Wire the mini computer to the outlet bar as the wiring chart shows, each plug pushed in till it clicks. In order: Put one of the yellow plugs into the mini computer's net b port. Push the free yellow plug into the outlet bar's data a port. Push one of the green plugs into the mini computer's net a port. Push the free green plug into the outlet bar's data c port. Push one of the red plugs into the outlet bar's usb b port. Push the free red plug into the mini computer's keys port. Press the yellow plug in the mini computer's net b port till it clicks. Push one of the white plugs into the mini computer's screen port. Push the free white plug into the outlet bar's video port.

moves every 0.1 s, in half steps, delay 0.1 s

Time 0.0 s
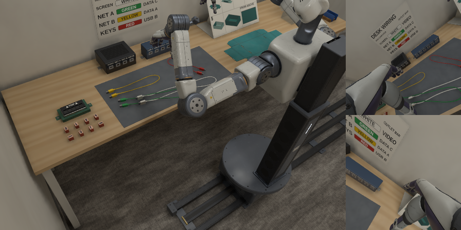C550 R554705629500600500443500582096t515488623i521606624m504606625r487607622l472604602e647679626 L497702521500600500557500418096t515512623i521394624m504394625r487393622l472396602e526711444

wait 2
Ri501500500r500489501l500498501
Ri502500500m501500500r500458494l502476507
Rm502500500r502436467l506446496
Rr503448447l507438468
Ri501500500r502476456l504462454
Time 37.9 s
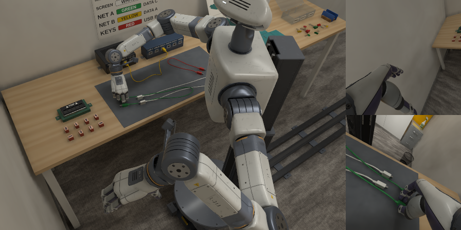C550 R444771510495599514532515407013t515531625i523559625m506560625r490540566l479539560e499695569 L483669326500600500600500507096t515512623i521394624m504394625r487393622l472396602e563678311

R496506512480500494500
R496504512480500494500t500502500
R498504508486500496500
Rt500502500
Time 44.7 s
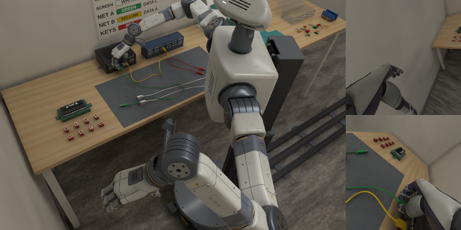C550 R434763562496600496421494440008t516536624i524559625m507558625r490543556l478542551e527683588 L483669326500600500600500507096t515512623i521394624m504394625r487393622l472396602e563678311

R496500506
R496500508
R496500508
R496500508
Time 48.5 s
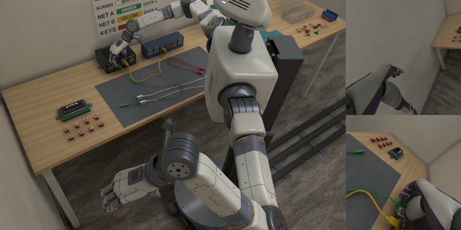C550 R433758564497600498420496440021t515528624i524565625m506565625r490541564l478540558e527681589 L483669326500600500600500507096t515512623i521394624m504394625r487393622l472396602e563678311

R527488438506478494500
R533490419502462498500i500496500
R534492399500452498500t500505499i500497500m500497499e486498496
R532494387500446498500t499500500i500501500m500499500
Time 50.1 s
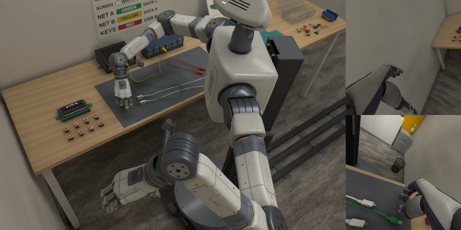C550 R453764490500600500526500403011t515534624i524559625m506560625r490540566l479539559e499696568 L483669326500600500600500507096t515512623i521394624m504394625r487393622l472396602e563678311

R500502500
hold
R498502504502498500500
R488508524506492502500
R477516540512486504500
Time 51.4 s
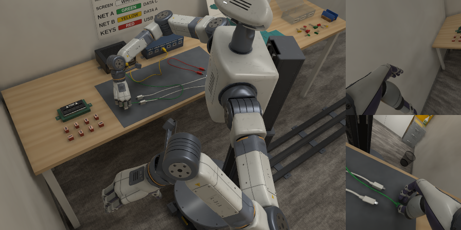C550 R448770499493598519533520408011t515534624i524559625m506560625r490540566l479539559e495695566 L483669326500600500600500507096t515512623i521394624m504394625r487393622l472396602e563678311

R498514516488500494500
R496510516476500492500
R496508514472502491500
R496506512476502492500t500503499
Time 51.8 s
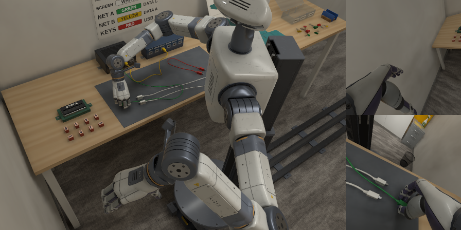C550 R448772502497600509533509406013t515532625i524560625m506560625r490540566l479539559e498697567 L483669326500600500600500507096t515512623i521394624m504394625r487393622l472396602e563678311

R498506510486500494500t500503499
R498504506i500499500
R500504502m500499500
Rt500504499i499497500
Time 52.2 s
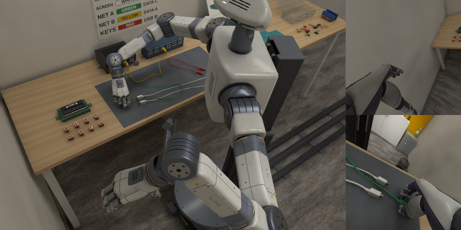C550 R447772503500600500533500406012t515534624i524561625m506561625r490540566l479539559e499698568 L483669326500600500600500507096t515512623i521394624m504394625r487393622l472396602e563678311

Rt501514496i499493498m500494498r500500498l500500498
Rt502523491i498489496m499489495r500500497l501500497
Rt503526489i498487495m499488494
Ri498486495m499487494r500500497l501501497
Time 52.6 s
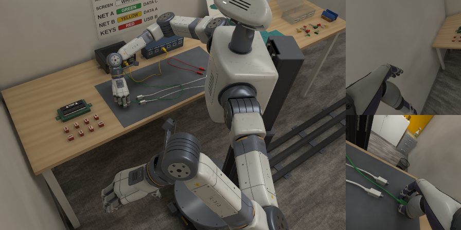C550 R447772502500600500533500406009t515536624i524560625m506560625r490540563l479539557e499698567 L483669326500600500600500507096t515512623i521394624m504394625r487393622l472396602e563678311

Rt503523490m500487494r500500497
Rl500500498
Rr500501497l500500498
hold
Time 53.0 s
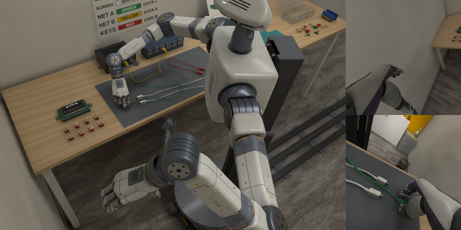C550 R447772502500600500533500406007t515537624i525559625m506560625r490540560l479540554e499698567 L483669326500600500600500507096t515512623i521394624m504394625r487393622l472396602e563678311

R502500502r500501497l500501498
R504484504500502500500
R508464510500506500500t502521491i497488495m499490495r500501498l500501498
R521448532500516500500t502516494i497490496m499492497
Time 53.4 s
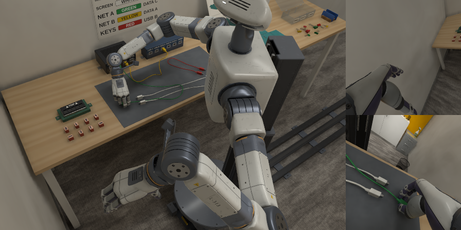C550 R448770503500600500532500405008t515537624i525560626m506559625r490541557l478541552e500696570 L483669326500600500600500507096t515512623i521394624m504394625r487393622l472396602e563678311

R539442559500526500500r500501499l500501499
R554452585500534500500t502518493i497489496m500491496r500501499
R566466601500538500500t502517494m500492496
R570478607500540500500t502518493m500491496
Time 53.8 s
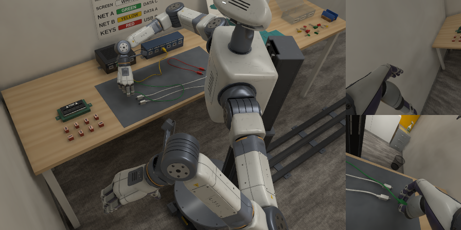C550 R457760517500600501512501401008t515536624i524560625m506559625r490542556l478542551e519686584 L483669326500600500600500507096t515512623i521394624m504394625r487393622l472396602e563678311

R570486607500540500500t503521492i498487496m500490496
R570490607498540498500t503524490i498486495m500489495
R570494609498540498500t503522491i498487495m499490495r499501500
R570496611500540500500t502519493i498489496m499492496
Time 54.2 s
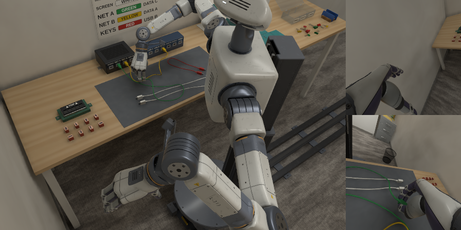C550 R472756540500600500482500402008t515536624i524560626m507559625r490542556l478542551e543670593 L483669326500600500600500507096t515512623i521394624m504394625r487393622l472396602e563678311

R570496611500538500500
R570496611500538500500t502517494m500493497e586442496
R570500609500540500500t502519493m500492497e578452489
R568500609500540500500m500491496e568460487
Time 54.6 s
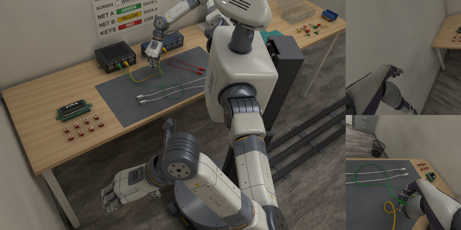C550 R487756563500600500455500411008t515536624i524560625m506559625r489543556l478542551e561657592 L483669326500600500600500507096t515512623i521394624m504394625r487393622l472396602e563678311

R568502613502540498500t502518493m500492496e564468485
R564502613500540498500
R564504611500538500500
R554506607502536500500
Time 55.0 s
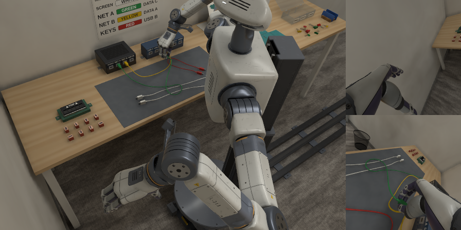C550 R503756590500600500428500430008t515536624i525560625m507559625r489543556l478542551e573652589 L483669326500600500600500507096t515512623i521394624m504394625r487393622l472396602e563678311

R540508595502532500500
R519510570500520500500t502520492m499491496
R503510548t502519494i498490497m499492497
R496508522t502520492m499491496e494512504
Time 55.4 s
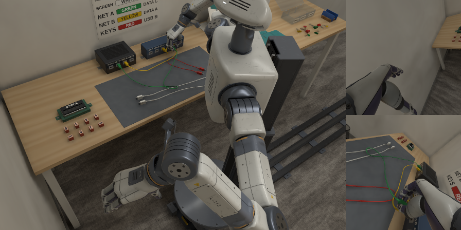C550 R508758605500600500418500443008t515536624i525560625m506559625r489543556l478542551e574654589 L483669326500600500600500507096t515512623i521394624m504394625r487393622l472396602e563678311

R498504506502500498500t502518494m500492497e500508502
Rt502518493i497489496m500491496
hold
hold
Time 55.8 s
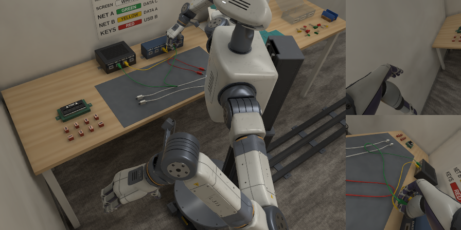C550 R508758607500600501418501443008t515536624i524560626m506559625r489543556l478542551e574655589 L483669326500600500600500507096t515512623i521394624m504394625r487393622l472396602e563678311

R522508520496492506500
R541516541490486510500
R537522543492490508500t502520492m499490496
R521524534t502519493m499491496
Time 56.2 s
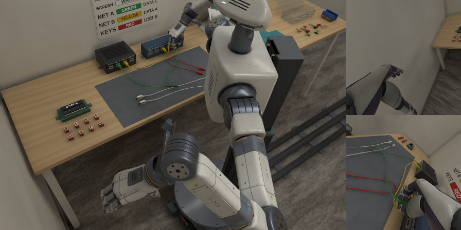C550 R513760612496600496422495438008t515536624i524560626m506559625r489543556l478542551e574660590 L483669326500600500600500507096t515512623i521394624m504394625r487393622l472396602e563678311

R508518524
R500510516m500491496
R496504512
R496502510
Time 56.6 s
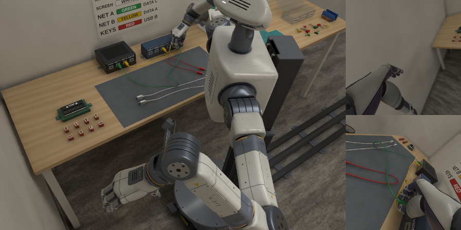C550 R514764617496600496422494438008t515536624i524560626m506559625r489543556l478542551e570663591 L483669326500600500600500507096t515512623i521394624m504394625r487393622l472396602e563678311

R496502508
R496500506
R496500506
R496500506
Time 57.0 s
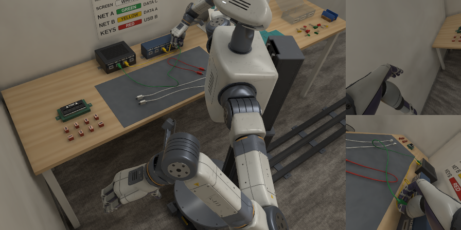C550 R514764618496600496422494437008t516536624i524560626m506559625r489543556l478542551e569663591 L483669326500600500600500507096t515512623i521394624m504394625r487393622l472396602e563678311

R496500510500498500500t502521492i498487496m500490496
R496500512t502524490i497486495m500489495
R496500512t502526489i497484494m499487494
hold
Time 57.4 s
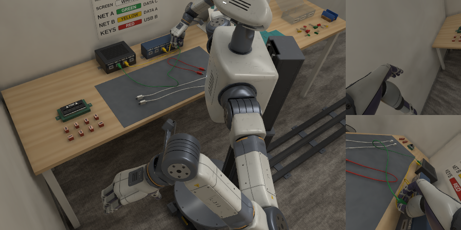C550 R513764619496600495423494436008t518538624i525562626m507559625r489543556l478542551e567664592 L483669326500600500600500507096t515512623i521394624m504394625r487393622l472396602e563678311

hold
R502500502
R506500496502502500500
R510500490
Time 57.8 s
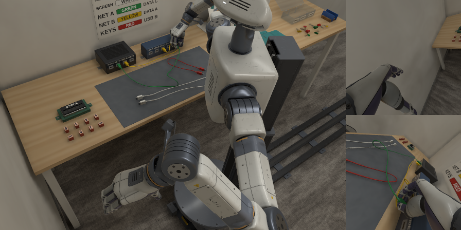C550 R513764618496600496423494437007t518538624i525561626m505559625r489543556l478542551e569663591 L483669326500600500600500507096t515512623i521394624m504394625r487393622l472396602e563678311

R510500486t500521491i496485495m500489495
Rt500517493i497487496m501491496
R502500496
hold
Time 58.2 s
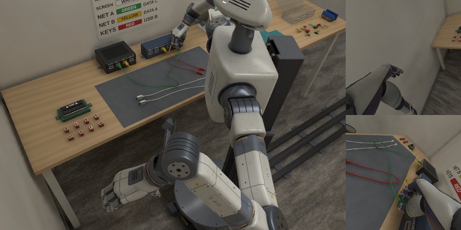C550 R515764616496600496423494437007t517538624i525561626m506559625r489543556l478542551e571662591 L483669326500600500600500507096t515512623i521394624m504394625r487393622l472396602e563678311

hold
R498500504500486500500
R498498508500472502500
R496498508500478500500
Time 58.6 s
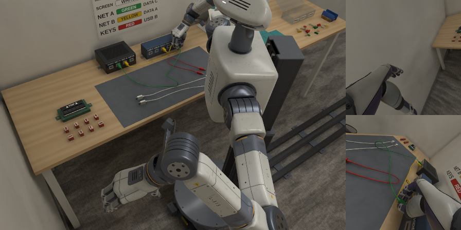C550 R515764617496600496427494432007t517537624i525561626m507559625r489543556l478542551e568664592 L483669326500600500600500507096t515512623i521394624m504394625r487393622l472396602e563678311

R494500508500490500500
R496500506
R496500506
R496500506
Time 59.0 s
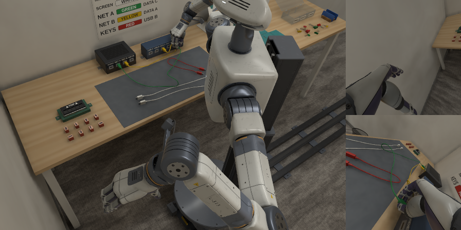C550 R514764618496600495432494427007t517537624i525561626m507559625r489543556l478542551e565665592 L483669326500600500600500507096t515512623i521394624m504394625r487393622l472396602e563678311

R496500508
R496500512t500521492i496486495m499489495
R494502514502500500500t500523490i496485494m499488494
R496502514502500500500t500525489i496483494m499487494
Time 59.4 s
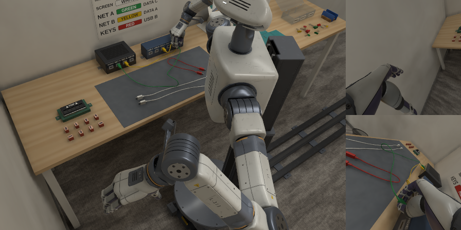C550 R513764619496600495433494426007t519539624i525562627m507559626r489543556l478542551e563665592 L483669325500600500600500507096t515512623i521394624m504394625r487393622l472396602e563678311

hold
Ri496481493
Rm498486493
hold
